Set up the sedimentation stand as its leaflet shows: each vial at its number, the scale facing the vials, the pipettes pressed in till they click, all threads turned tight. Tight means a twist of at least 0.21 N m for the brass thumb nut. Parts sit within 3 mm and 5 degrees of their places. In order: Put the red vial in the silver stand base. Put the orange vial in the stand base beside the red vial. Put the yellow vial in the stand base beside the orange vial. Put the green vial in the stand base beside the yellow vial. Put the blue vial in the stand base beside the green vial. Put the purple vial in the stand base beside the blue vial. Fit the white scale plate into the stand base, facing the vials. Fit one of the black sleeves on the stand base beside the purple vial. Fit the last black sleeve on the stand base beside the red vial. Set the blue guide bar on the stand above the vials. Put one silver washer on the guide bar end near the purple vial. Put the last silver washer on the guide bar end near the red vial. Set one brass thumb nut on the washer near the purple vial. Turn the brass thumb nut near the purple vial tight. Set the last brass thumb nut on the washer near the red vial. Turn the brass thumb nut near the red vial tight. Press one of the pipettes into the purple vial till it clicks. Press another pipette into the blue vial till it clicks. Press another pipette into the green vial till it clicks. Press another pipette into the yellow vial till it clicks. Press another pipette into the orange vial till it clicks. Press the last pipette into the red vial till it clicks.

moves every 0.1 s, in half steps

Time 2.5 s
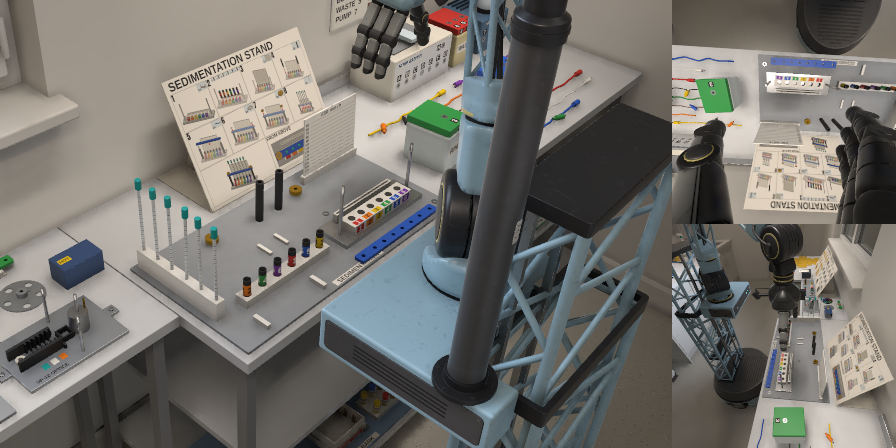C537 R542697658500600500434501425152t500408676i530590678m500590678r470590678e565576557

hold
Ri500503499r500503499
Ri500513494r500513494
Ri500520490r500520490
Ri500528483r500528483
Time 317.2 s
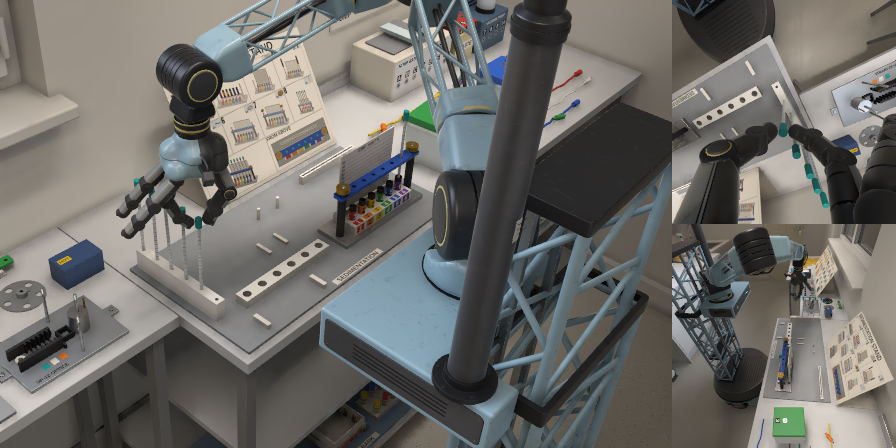C537 R450737564501600500405501467012t500480676i530625657m500516678r470625657e544639624

Rt500506500m500494500e500510504
Rt500502500m500498500
Rt500503498i500499501m500493497r500498502
Rt500507496i500495504m500486493r500493506
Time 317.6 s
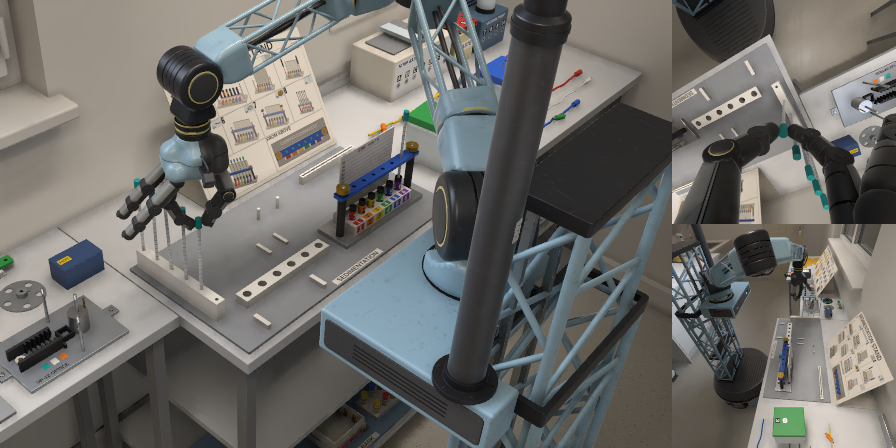C537 R450737564500600500405500467008t500482676i530624658m500514678r470624658e544640624

Rt500511495i500491507m500482491r500493506
Rm500483492r500492506
Rt500511496i500492506r500492506
Ri500492505m500484493r500492506
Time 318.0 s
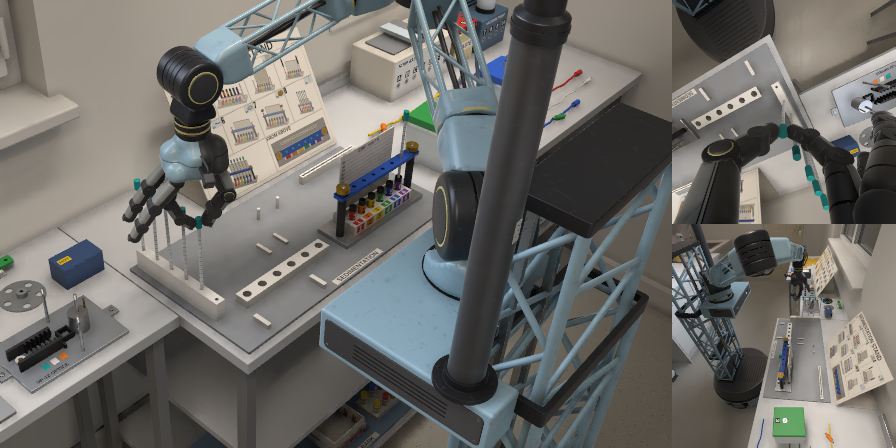C537 R450737564500600500405500467007t500482675i530614665m500513677r470614666e544641624

Ri500492505r500492505
Ri500492505r500492505
Ri500492505r500492505
R500492500i500492505r500492505
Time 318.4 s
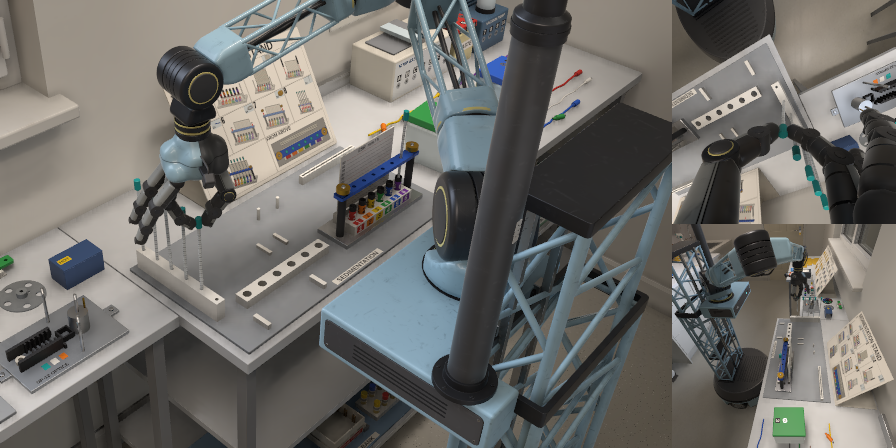C537 R450737564500600500405500467007t500482675i530604672m500513677r470604672e544641624

R500478500i500491504r500493504
R500458500
R500442500i500495502e516476491
R502442500e518480495
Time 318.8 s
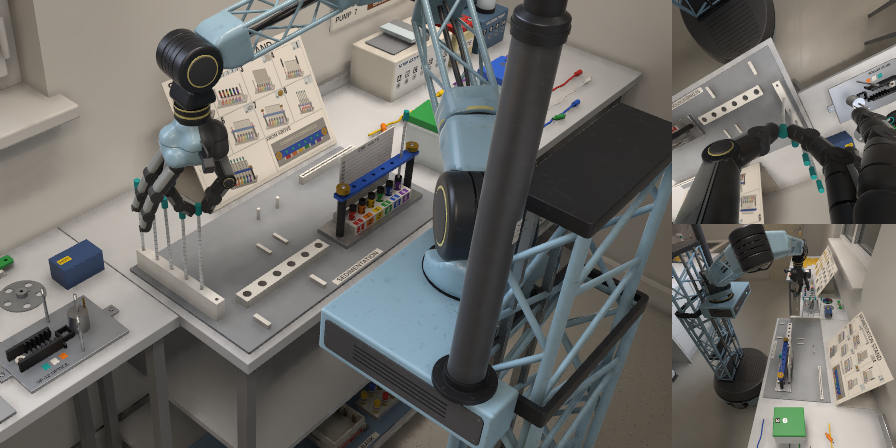C537 R450728564500600500405500467007t500482675i530596675m500513677r470599675e547637623

R506454502
R525466509500504500500
R553474519500508500500
R580474529500512500500e598486498
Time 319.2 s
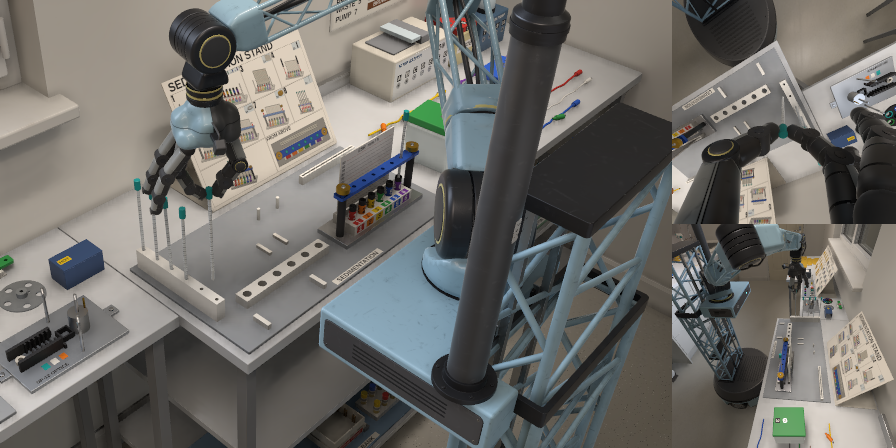C537 R457722566500600500404500471007t500483675i530595676m500513677r470599675e554632622

R596474536500514500500e618492497
R601472540498516500500e630494490
R601470544498516500500e633494482
R599470550500516500500e631500476
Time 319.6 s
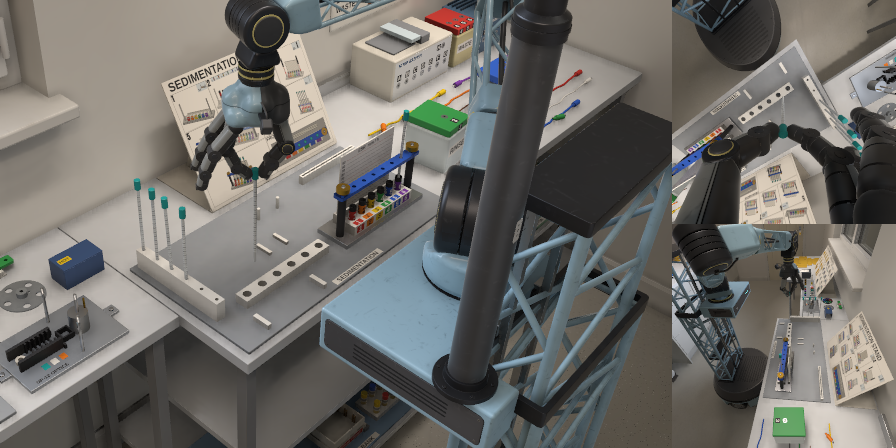C537 R477716575499600500402499481007t500483675i530595676m500513677r470599675e580631620

R595470554500516498500e629504472
R595470556500516498500e626508467
R594470561500516498500e624512461
R594470567500518498500e620516457
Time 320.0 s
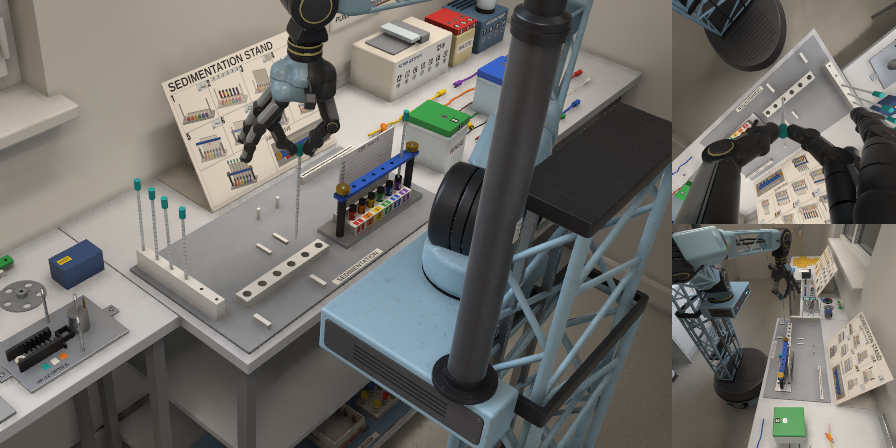C537 R496710587498600500400498493007t500483675i530595676m500513677r470599675e607633613

R590470573500518498500e611518453
R589470577500518500500e603518450
R585472581500518500500e591518451
R583474583500518498500e579518453
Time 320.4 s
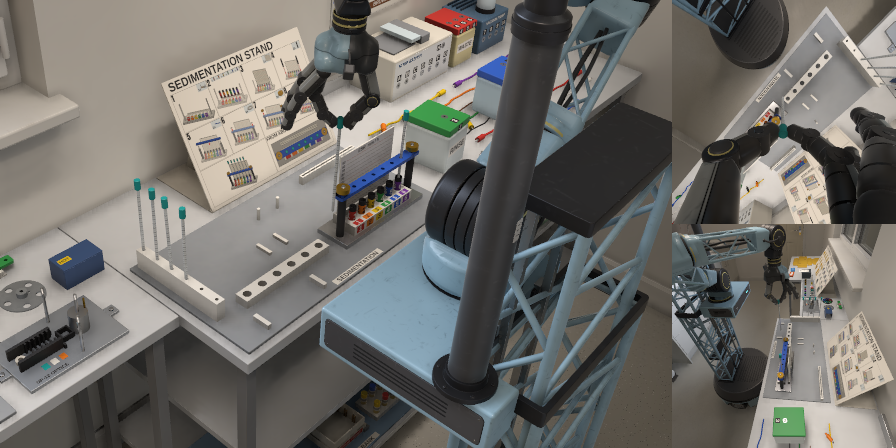C537 R514704602498600500400498505006t500483675i530595676m500513677r470599675e630637604

R577478588500518498500e566518458
R576478592500518498500e556514461
R572478596502518500500e546512465
R568482598502518500500e537514474
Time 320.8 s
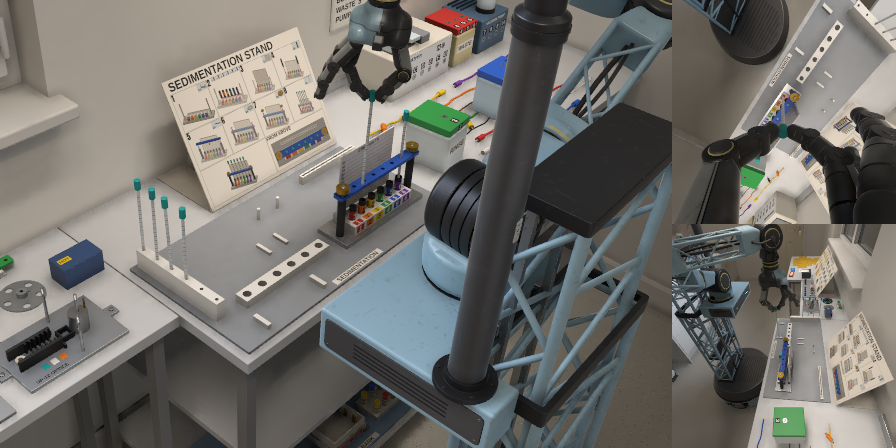C537 R529699621497600500402497518006t500483675i530595676m500513677r470599675e642641596

R562488603502518500500e525512483
R558490603502518498500e516510491
R554494603502516498500e508510498
R548500597502514500500e500510504
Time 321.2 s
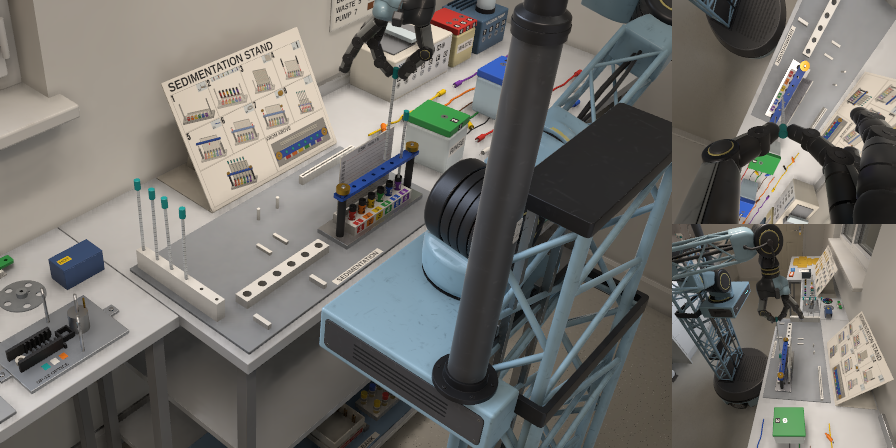C537 R541697641497600499404498529006t500483675i530595676m500513677r470599675e647644593

R537506584502512500500e498510506
R526512565502510500500e496510508
R512516541e496508508
R505518524502504498500e498508508
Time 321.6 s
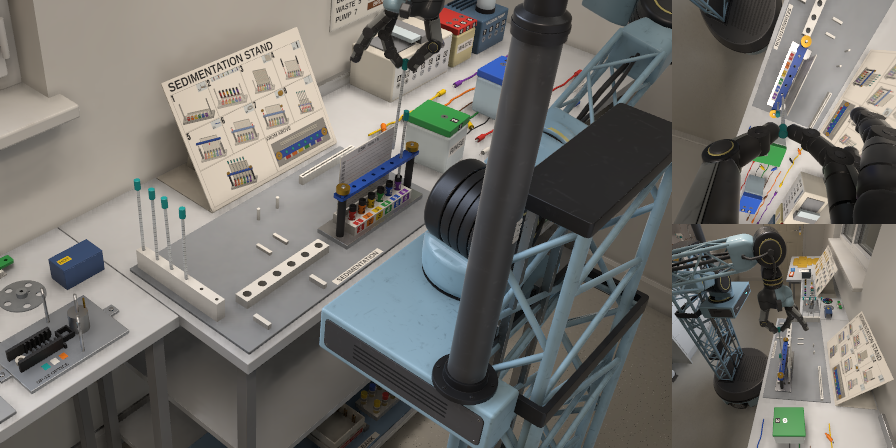C537 R546700653497600500406497535006t500483675i530595676m500513677r470599675e647647594

R503514510
R500508502
hold
hold
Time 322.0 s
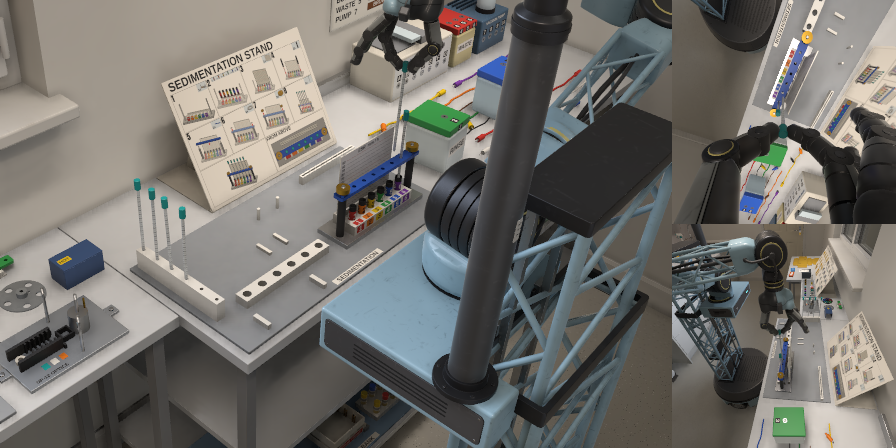C537 R546701654498600500407498536006t500483675i530595676m500513677r470599675e647648595

hold
R498502500
R496504498
R494506496500500498500
R496508494
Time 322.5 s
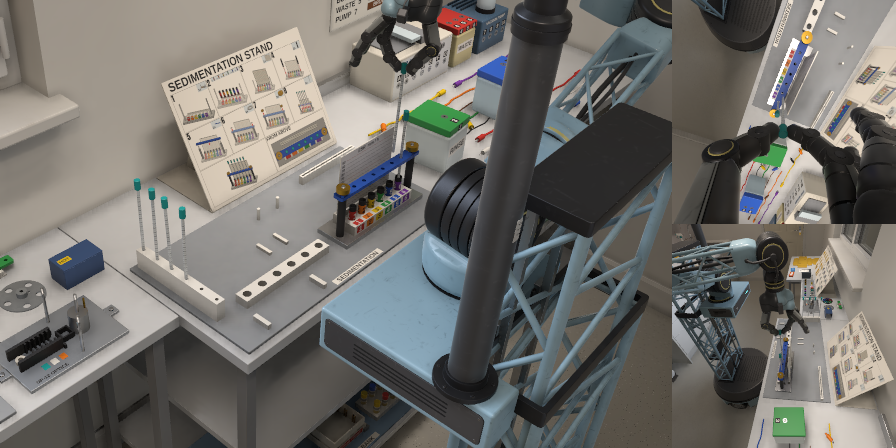C537 R545702653499600500407499536006t500483675i530595676m500513677r470599675e646647595

R498508494
R500510496
R500510496
R498510494
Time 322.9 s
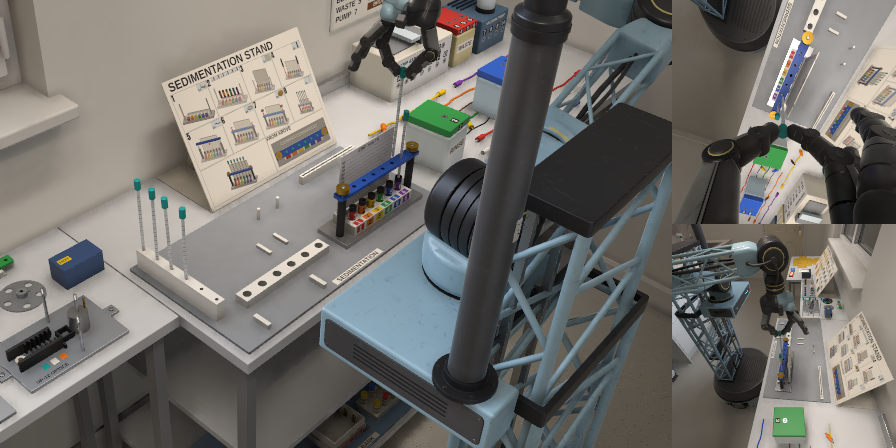C537 R545704652499600500407499536006t500483675i530595676m500513677r470599675e646648595

R498508494
R500508496
R500510498
R500510500
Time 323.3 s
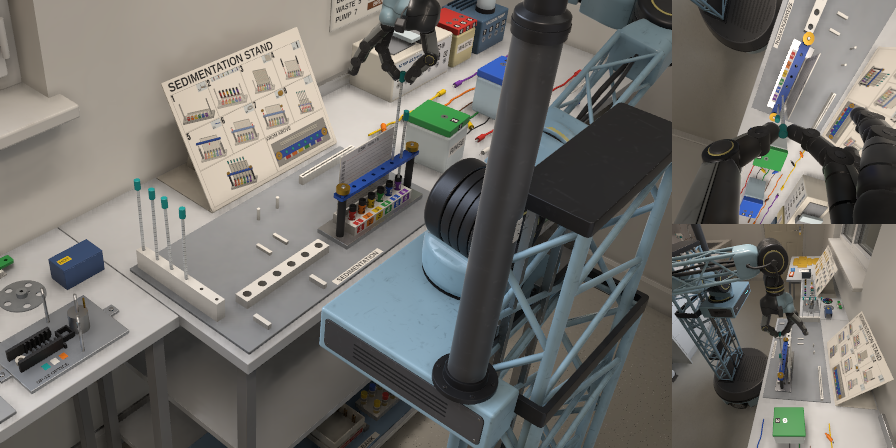C537 R545706652499600500407499536006t500483675i530595676m500513677r470599675e647648595

R500510500
R500512500
R500512500e502514504
R500510500
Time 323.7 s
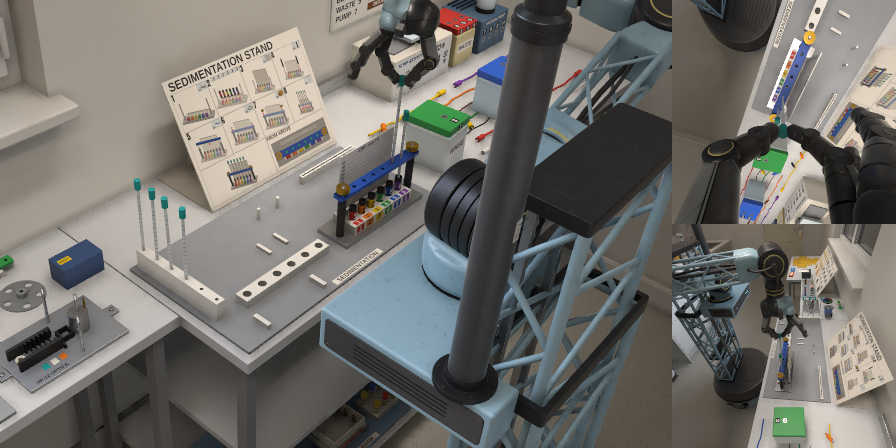C537 R545708652499600500407499536006t500483675i530595676m500513677r470599675e647649596

R500510500
hold
hold
hold
R498514500t500513494m500481491r500499500
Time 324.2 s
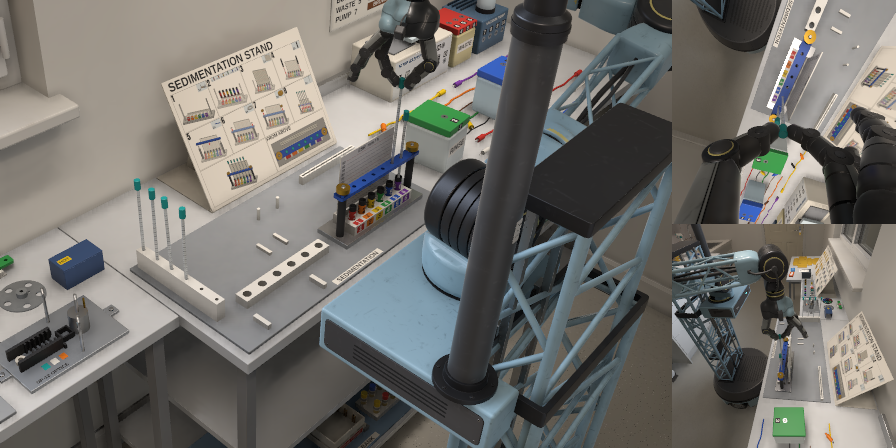C537 R545709652499600500407499536006t500483675i530595676m500513677r470599675e647651596

R498532500t500518492m500473487
R500558500t500519491m500472486r500498500e506530508
R502572498r500497501e509540510
R500576500e509542510
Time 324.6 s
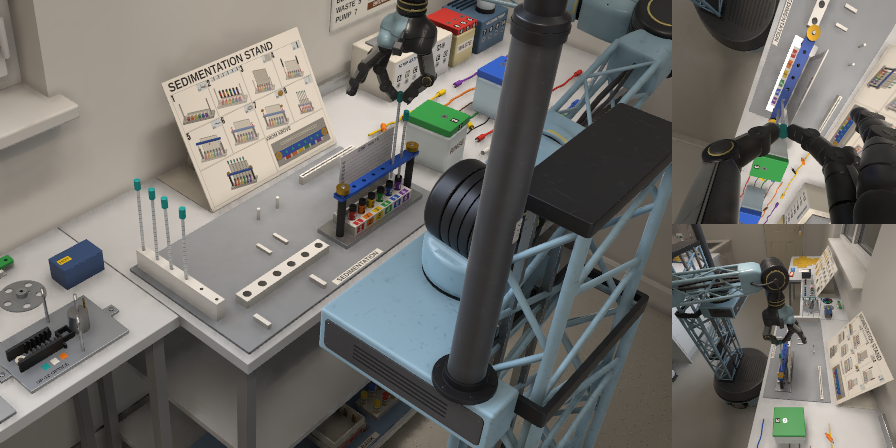C537 R545720652499600500407499536006t500483675i530595676m500512677r470596675e648656597

R500566500e506534508
R500548498
R500530500
R500518500
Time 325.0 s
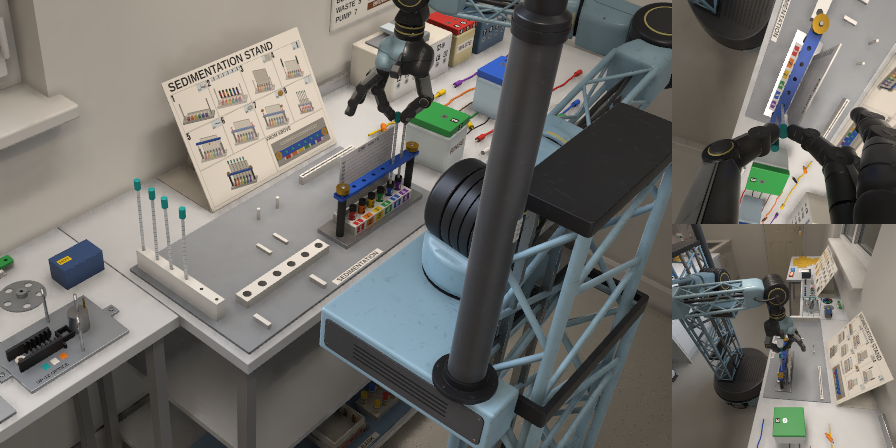C537 R545730652499600500407499536006t500483675i530595676m500512677r470595676e649661598

R500512500
R500510500
R500510500
R500512500
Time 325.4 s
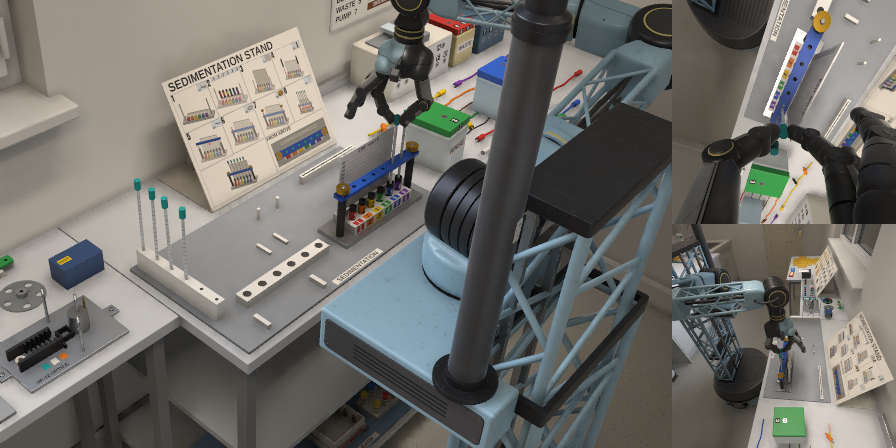C537 R545732652498600500407498536005t500484675i530595676m500513677r470595676e649661599

R500512498
hold
R500510500
hold
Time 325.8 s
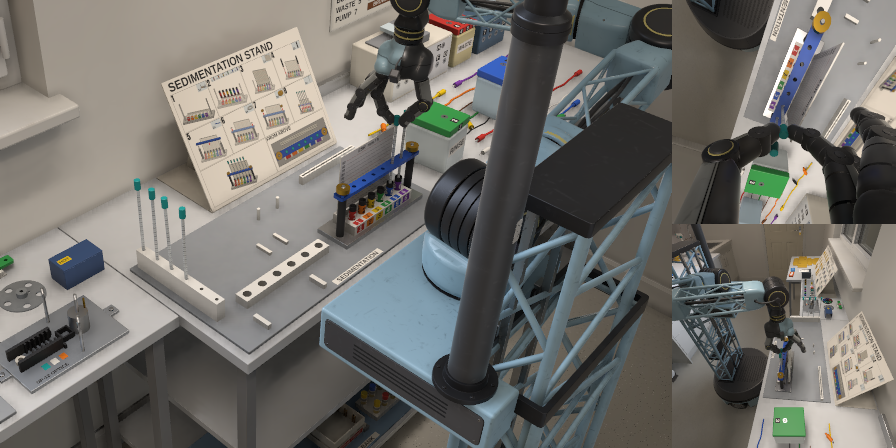C537 R545732652498600501407498536005t500484674i530595676m500513677r470595676e649661599

hold
hold
R500506498500498500500t500509497m500485494
R500504500t500501500m500499500
R500502500500498500500t500499500m500501500
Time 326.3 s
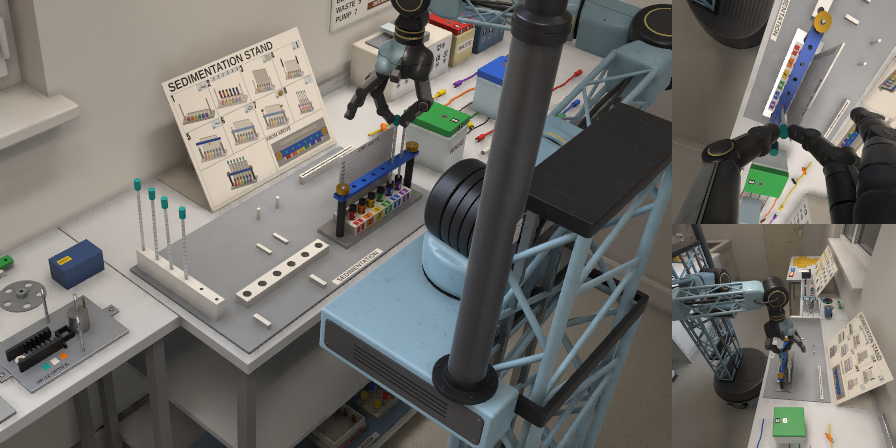C537 R545732652498600501406498535008t500483675i530595676m500514678r470595676e649661598

R500500500498498500500
Rt500499500e500506502
R500496500500498500500t500499500m500500499
R500484500t500495500i500502499m500504500r500502499
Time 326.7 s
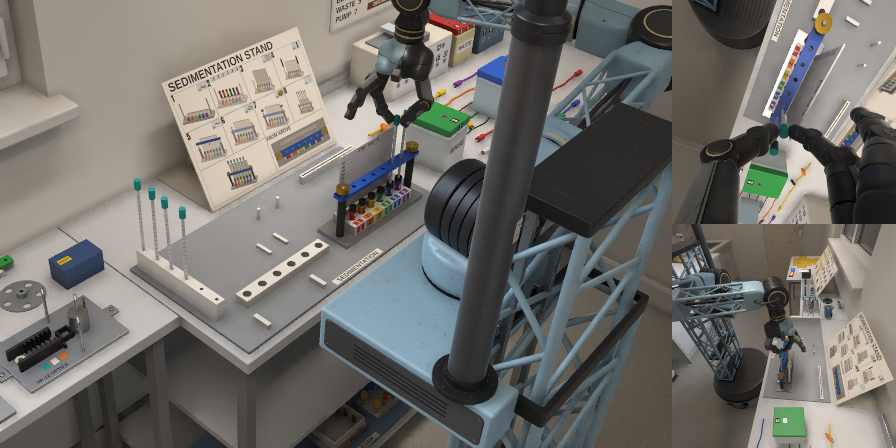C537 R545732652498600500406498533011t500481675i530595676m500516678r470595676e649662599

R500472498t500490500i500514493m500510500r500515492
R496468496500498500500i500520489r500517491e496484498
R487472491t500495500i500517490m500505500r500516490e492492504
R466482474500494498500t500499500i500515489r500515489e483490513
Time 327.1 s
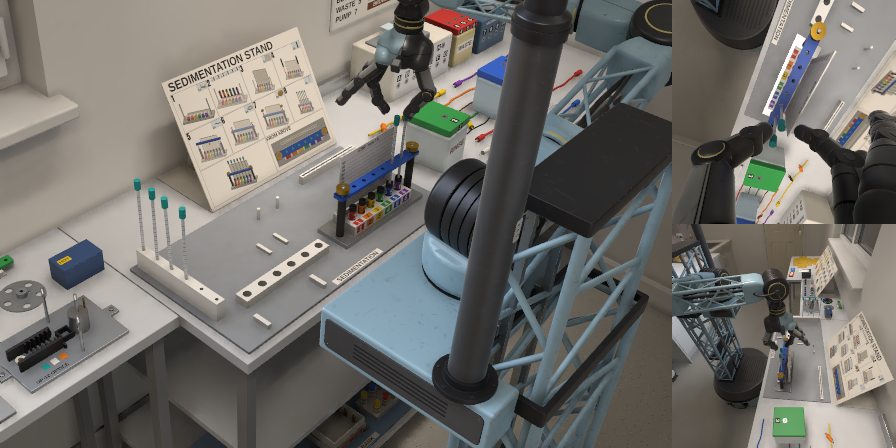C537 R544726651498600500405498532028t500473675i530614665m500524678r470613666e649659598

R443490455500490498500t500501501i500511491r500513490e471490524
R420494441500484500500e458486533
R410496433500482500500i500504496r500505496e454486537
R408500427500482500500i500502498e444486541
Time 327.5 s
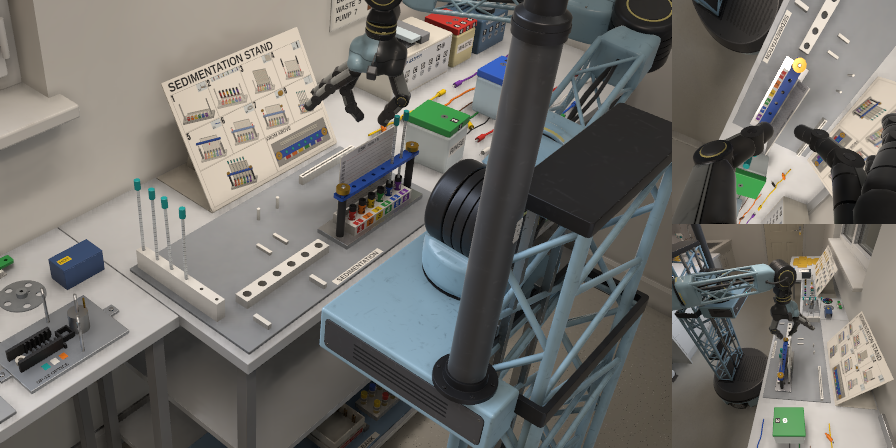C537 R528725638499600501402499522027t500474676i530623658m500524678r470624657e641656604

R407500425498484500500e436488544
R408500427498484500500e431488546
R408502429498482500500i500501500e425490547
R406502427500482500500e421490547
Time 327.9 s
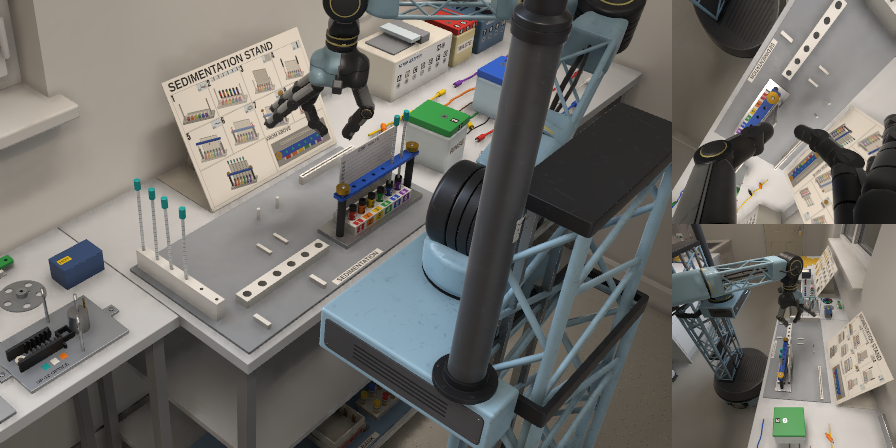C537 R509725623500600500400500510027t500474676i530625656m500524678r470625657e627653613

R408502427500482500500e415490545
R408500427500484500500e410490543
R408502427498484500500e404490540
R408502427498482502500e400488534
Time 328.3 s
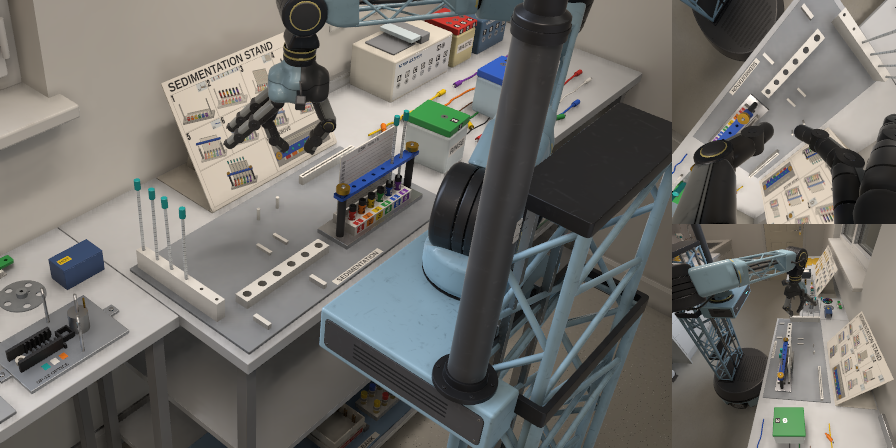C537 R490725608500600500400500498027t500474676i530625657m500524678r470625657e608650622

R408500429498482502500e396492532
R408500429500482502500e389494529
R406502429500484500500e383496525
R406502427500482500500e381496519
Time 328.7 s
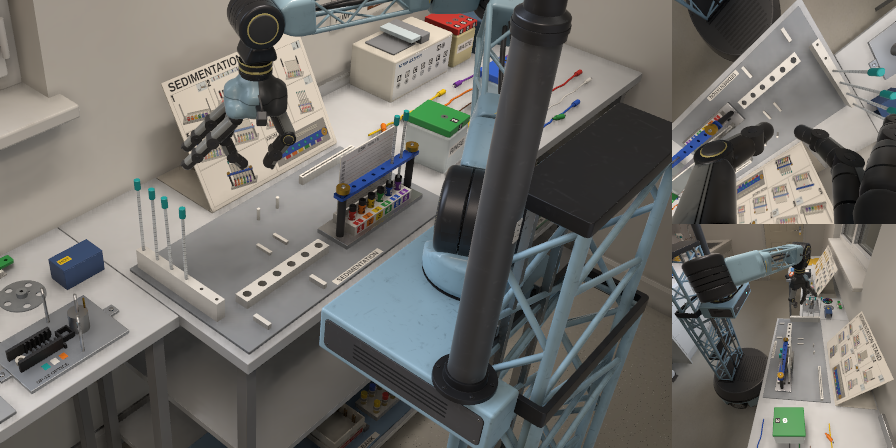C537 R471726594500600500401500486027t500474676i530625657m500524678r470625657e585648627

R408502427498482500500e381496513
R410502429498482502500e382498507
R410504429500484502500e384500503
R416504435500486502500e392502496
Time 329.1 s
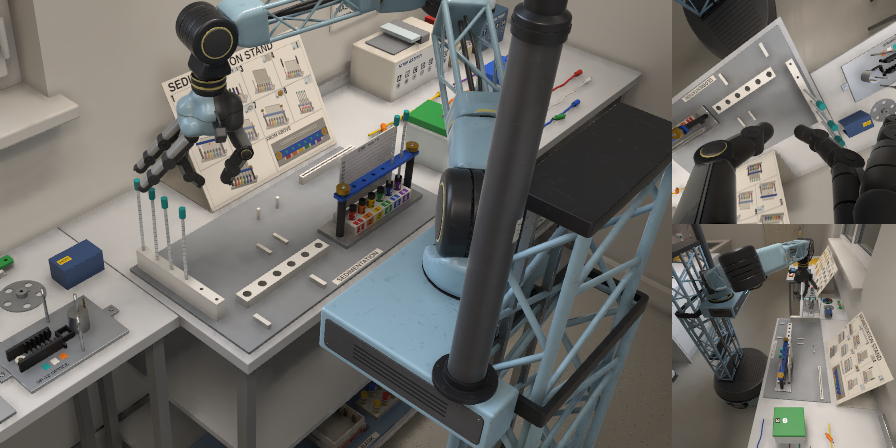C537 R453726579500600500403500474027t500474676i530625657m500524678r470625657e560647629

R426504442500486500500e403504494
R445504457500490500500e428506494
R460508468500492502500
R479516483
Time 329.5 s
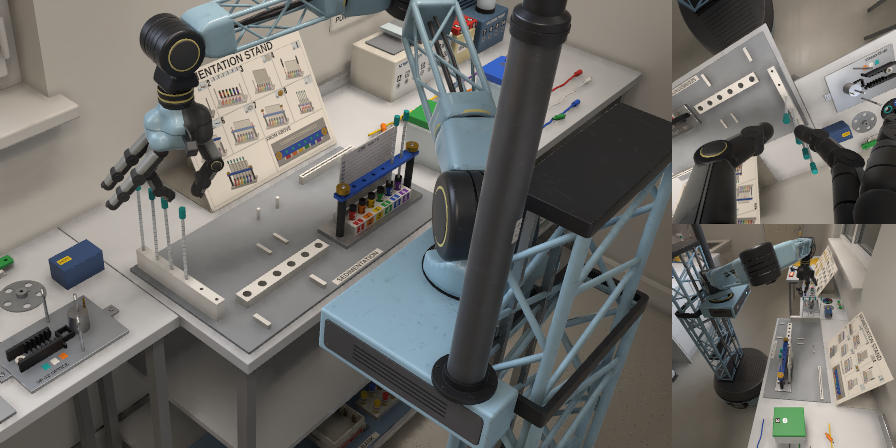C537 R442728571501600501405501467027t500474676i530625657m500524678r470625657e543648627

R492524494
R500520500
R502510500
R502502500
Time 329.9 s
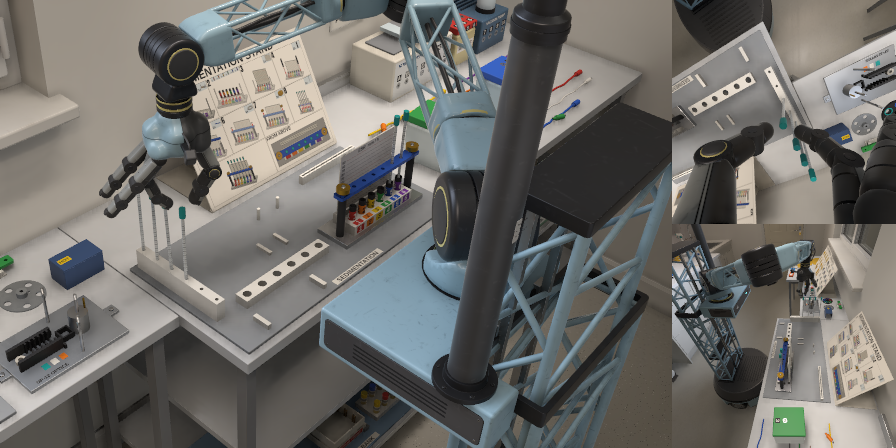C537 R442731570500600500406500467027t500474676i530625657m500524678r470625657e542649627

R500500500
hold
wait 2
R500508500t500504500m500497500
R500516500t500505500m500496500
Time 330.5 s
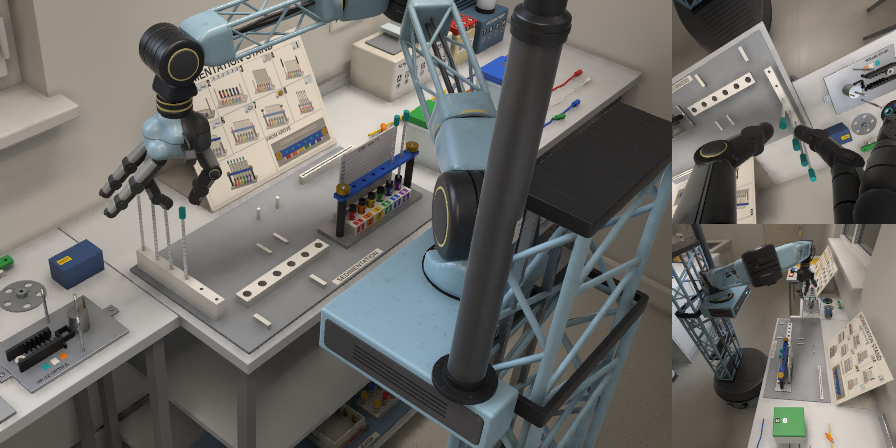C537 R442731570500600500406500467025t500475676i530625657m500524678r470625657e542649627

R500526500t500505500m500496500e496518506
R498528502t500505500m500496500e494522506
R500524500t500505500m500496500
R500516500t500505500m500496500
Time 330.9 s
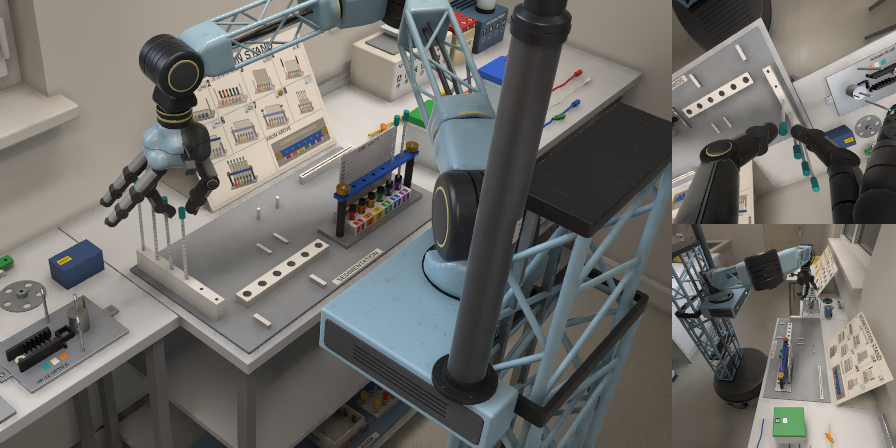C537 R442737570500600500405500467014t500481676i530625657m500519678r470625657e541653628

Rt500505500m500496500
Rt500505500m500496500
Rt500502499m500497499
Rt500505497i500497502m500491496r500496504
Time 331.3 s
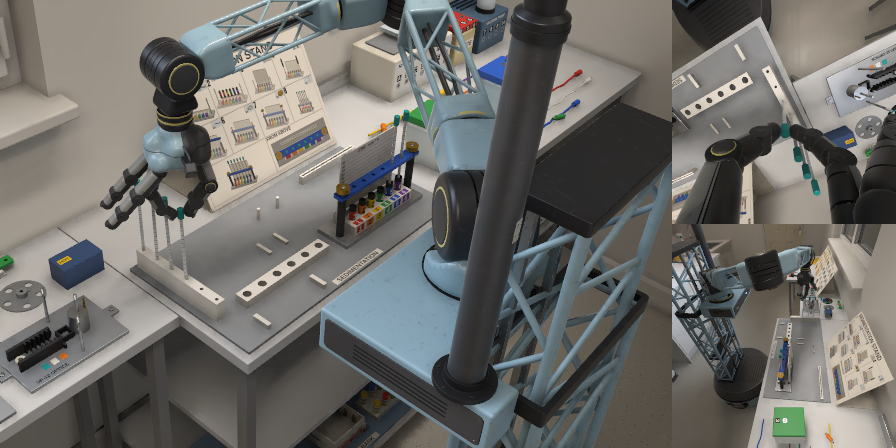C537 R442737570500600500406500467009t500484676i530625657m500517678r470625657e541653628

Rt500509495i500493506m500484493r500493506
Rt500511495i500493506m500483493r500493506
R500500500i500492506r500492506
Ri500492506r500492506
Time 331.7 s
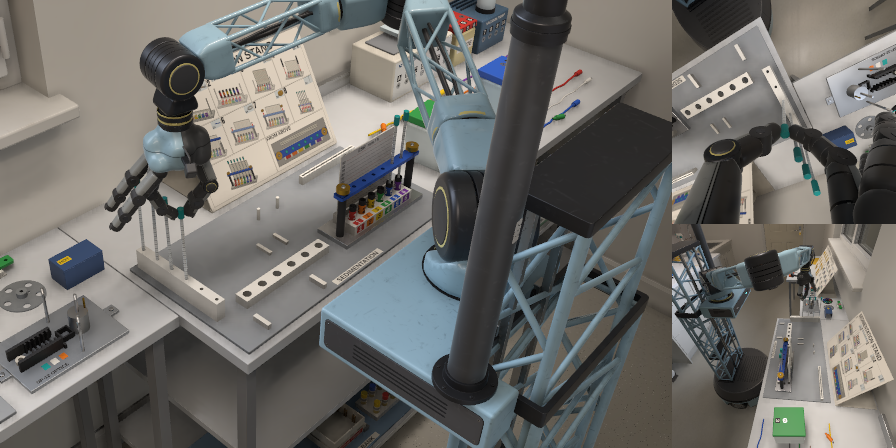C537 R442737570500600500406500467007t500485675i530617664m500515677r470617663e541653628

Ri500492506r500492506
Ri500492505r500492505
Ri500492505r500492505
R500492500i500493504r500493504
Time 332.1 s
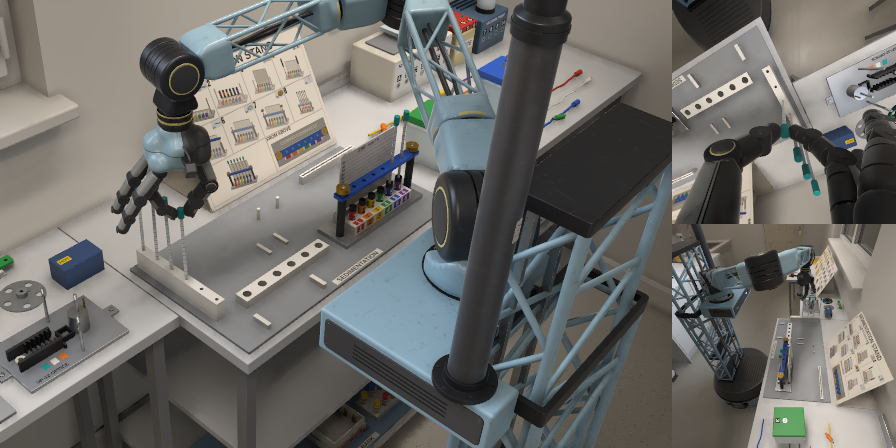C537 R442737570500600500406500467007t500485675i530607671m500515677r470607670e541653628

R500478500i500493504r500493504
R500460500e506482496
R500444500i500495502r500495502e508478494
R502444502e510476493
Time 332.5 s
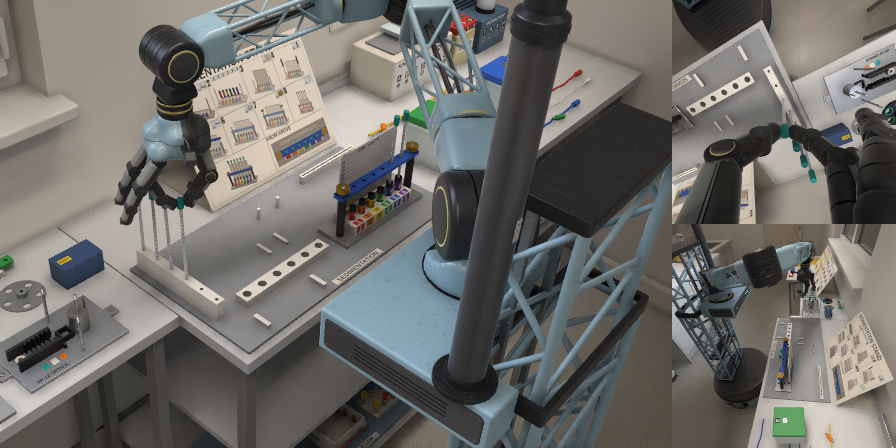C537 R442730570500600500406500467007t500485675i530600674m500515677r470600674e542650628

R504454504i500497501r500497501e510478493
R519466513500504500500i500496502r500496502e528484498
R540474530500508500500e554488503
R563472548500512500500e584486503
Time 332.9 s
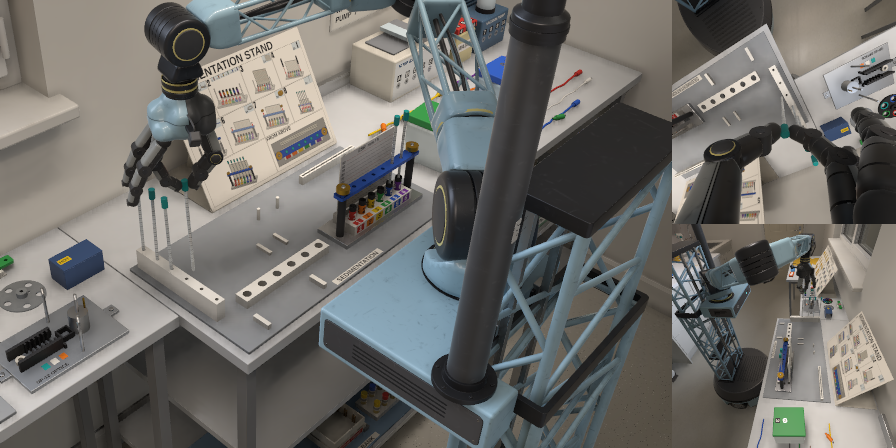C537 R445723573500600500405500470007t500485675i530595676m500515677r470595676e548646627

R578466560498516500500e606486502
R584462563498518498500e614486497
R586456565500518500500e614486491
R584454565500516500500e611486485
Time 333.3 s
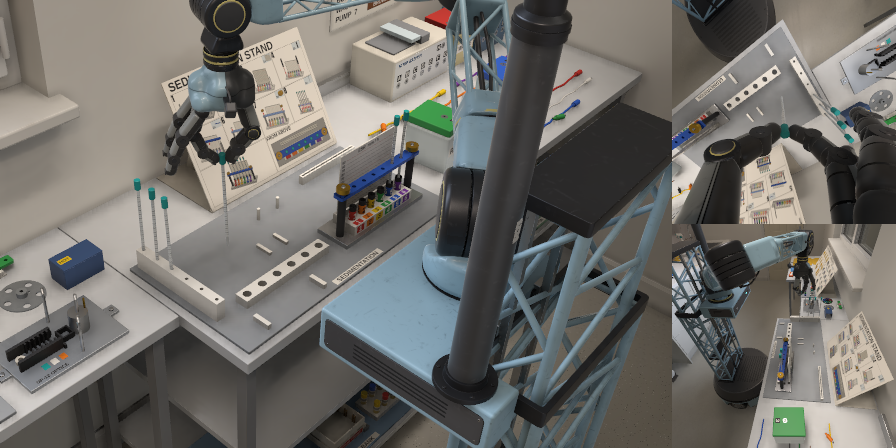C537 R462715586499600500402499481007t500485675i530594677m500515677r470594677e571643627

R586452565500516498500e609484480
R584452565500516498500e605488476
R582452563500518498500e601488472
R584452563500518498500e596492470
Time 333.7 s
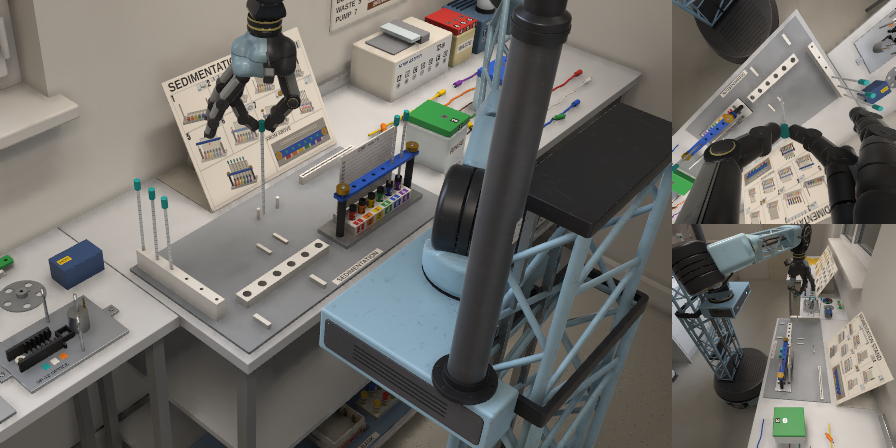C537 R479705599499600500400499493007t500485675i530594677m500515677r470594677e593641622

R584452565500518500500e592494467
R584452565500516500500e588496465
R584454565500516498500e582496463
R584458565502516498500e576498461
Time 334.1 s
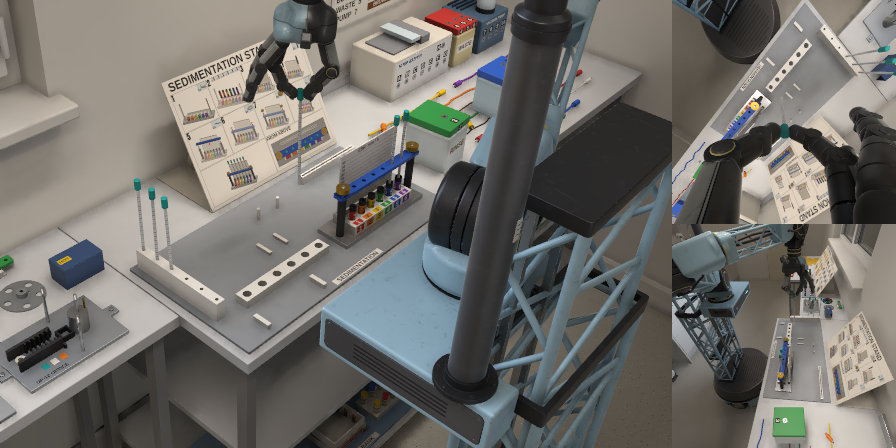C537 R496695613498600499400498505007t500485675i530594677m500515677r470594677e612641616

R586462565502518498500e574498460
R588466567500518500500e570502460
R588472569500518500500e566506462
R588480571500518500500e562512464
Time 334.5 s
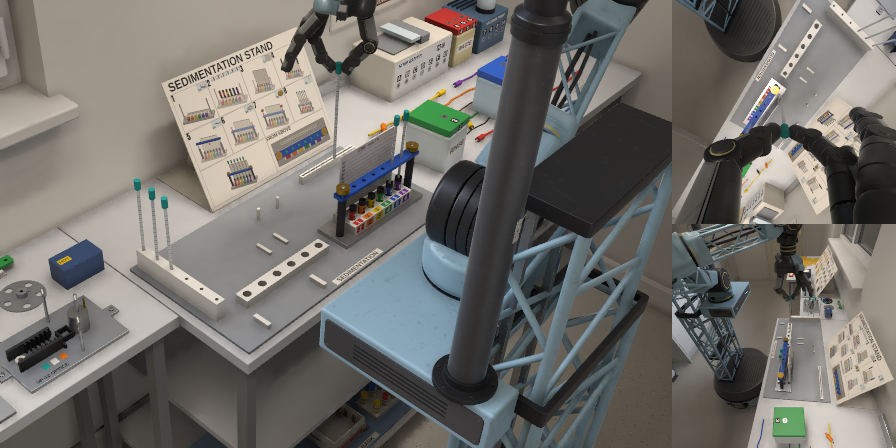C537 R514688627498600500401498517007t500485675i530594677m500515677r470594677e627642608

R590488569502518498500e558512465
R590504569502518498500e554516467
R588522567502518498500e552524471
R576540558500516500500e545530477
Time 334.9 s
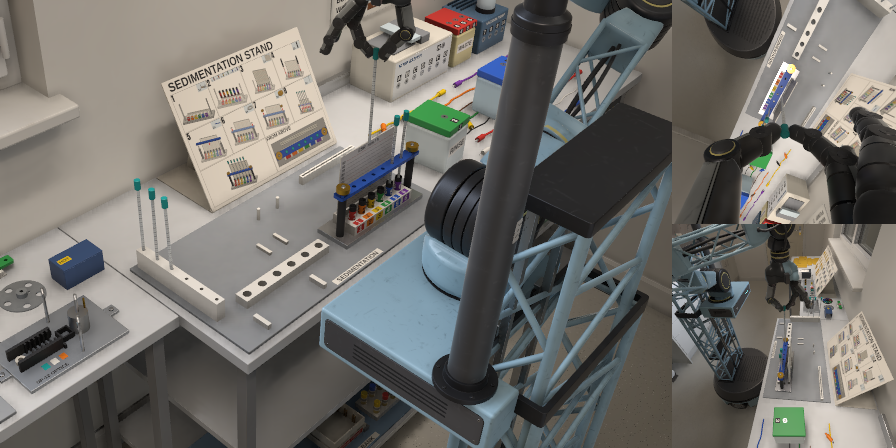C537 R532689641498600500404498529007t500485675i530594677m500515677r470594677e639646601

R557552545500512500500e537534484
R536554528502508500500e522530493
R517548515502504498500e514522497
R506534504e506512500
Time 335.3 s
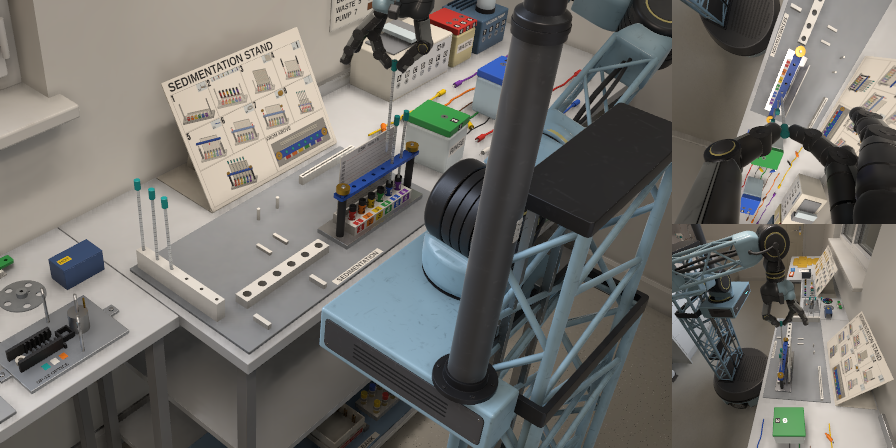C537 R541699648498600500407498536007t500485675i530594677m500515677r470594677e645652599

R500518500e502508502
hold
hold
R500500500
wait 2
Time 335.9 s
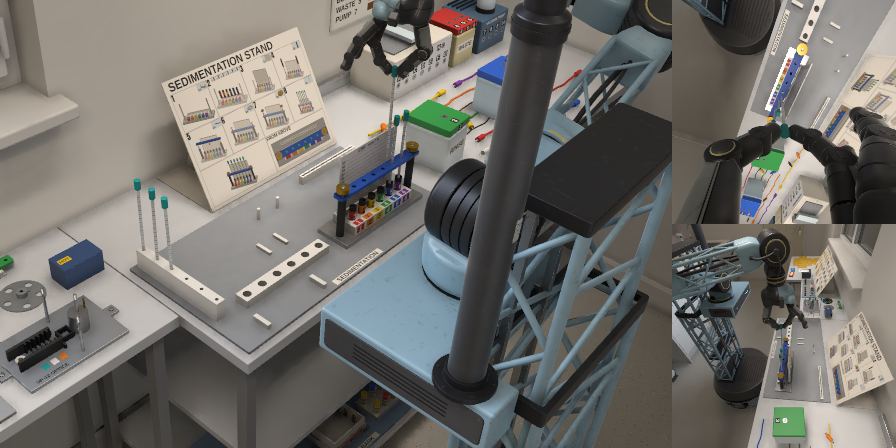C537 R541701648498600500407498536007t500485675i530594677m500515677r470594677e645653599

R500502498500500502500
R504504494502500504500
R506506494502500504500
R502508494
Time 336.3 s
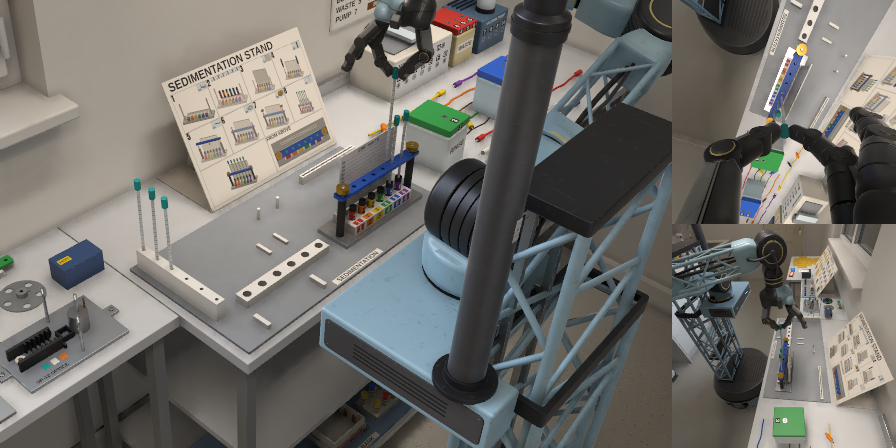C537 R542702647496600501407496536007t500485675i530594677m500515677r470594677e647655598

R496510496
R496510496
R496508494
R496510494
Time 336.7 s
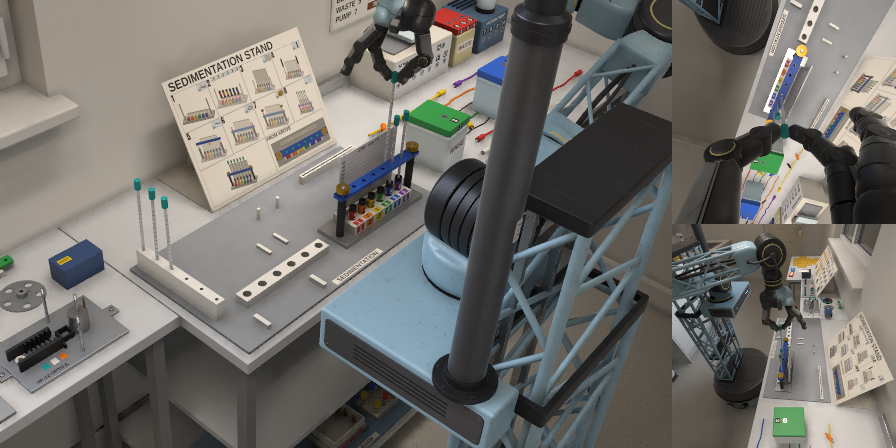C537 R541704646496600501407496536007t500485675i530594677m500515677r470594677e647655598

R496510496
R498510498
R500510500
R500510500e502514504
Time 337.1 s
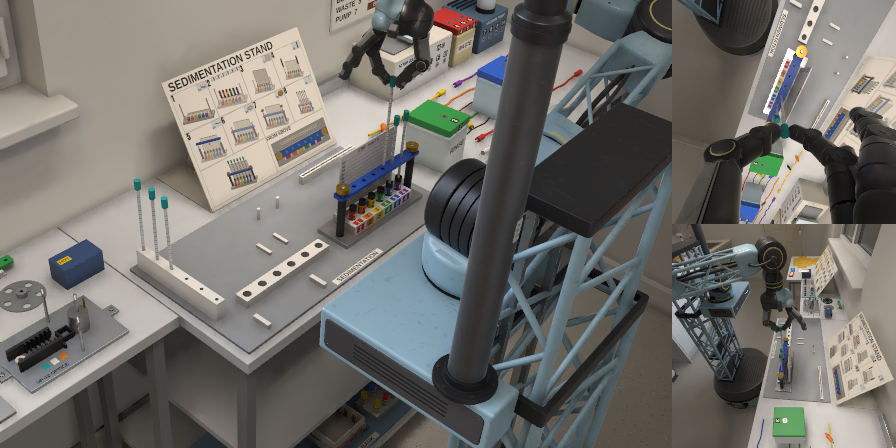C537 R540706646496600501407496536007t500485675i530594677m500515677r470594677e647656598

R500510500
R500510498
R500510498
R500510500
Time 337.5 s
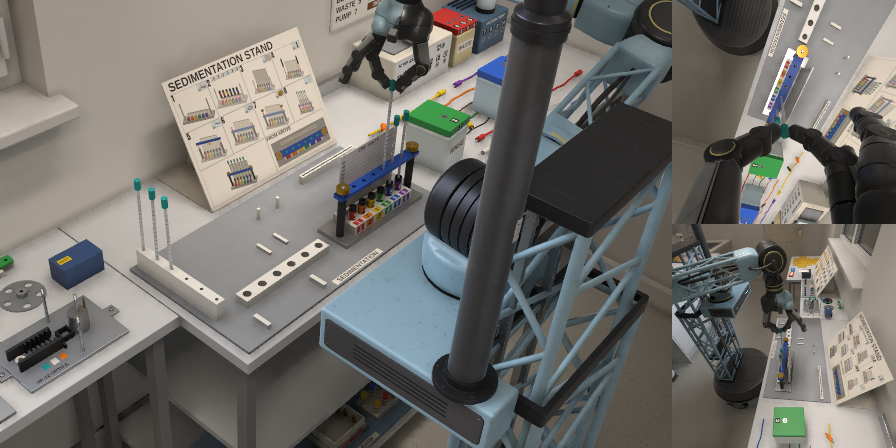C537 R540708645496600501407496536007t500485675i530594677m500515677r470594677e648658599

R500510502
hold
hold
hold
